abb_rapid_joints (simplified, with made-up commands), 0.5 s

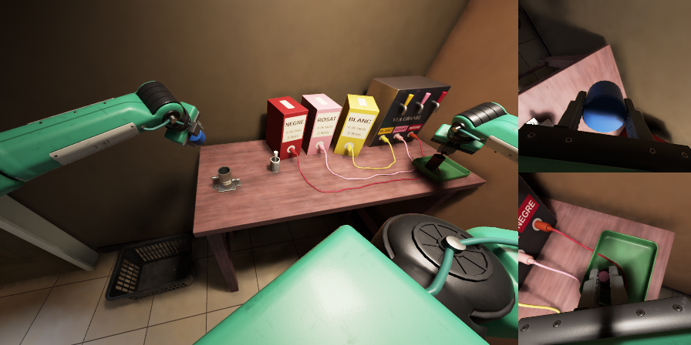R joints 86 128 -86 98 -121 69 60, 170 -911 95, 7 -62 -78, -99 -12 1, 14. L joints 98 7 -88 85 -111 66 118, 670 -158 161, 52 -36 -77, 39 -70 59, 52. Torso joints 527. Head -34 43. Camera 122 -50 473, 60 -41 -68, -56 -83 0
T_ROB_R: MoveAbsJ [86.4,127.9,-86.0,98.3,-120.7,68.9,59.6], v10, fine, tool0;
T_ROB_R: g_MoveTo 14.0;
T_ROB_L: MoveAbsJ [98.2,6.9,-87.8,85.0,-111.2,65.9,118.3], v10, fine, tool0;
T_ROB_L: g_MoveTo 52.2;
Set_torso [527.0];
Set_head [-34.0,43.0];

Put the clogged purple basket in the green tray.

T_ROB_R: MoveAbsJ [86.5,127.8,-87.0,98.1,-121.1,67.9,60.0], v20, fine, tool0;
T_ROB_R: g_MoveTo 11.4;
T_ROB_L: MoveAbsJ [98.2,6.8,-87.8,84.9,-111.2,65.9,118.3], v10, fine, tool0;
T_ROB_L: g_MoveTo 46.8;
